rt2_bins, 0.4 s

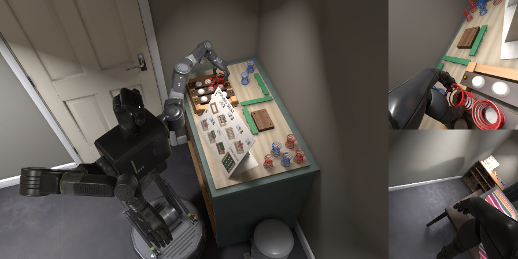R 397 -175 463, 0 0 -100, 100 0 0, 96, tips 15 -12 123, 21 106 124, 4 106 125, -13 107 122, -28 104 102. L -218 775 154, 0 0 -100, -92 -39 0, 40, tips 15 -20 124, 24 -75 125, 7 -74 125, -10 -43 56, -22 -42 51. Base. Camera 871 -322 1607, -49 37 -79, 68 73 -8

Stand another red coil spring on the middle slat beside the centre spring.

0 128 128 128 128 128 128 0 128 128 128 128 128 128 128 128 128 128 128 128 128 128 128 126 127 119 128 128 128 189 128 128 128 128 128 128 128 128 128 128 128 128 128 128 128 128 128 128
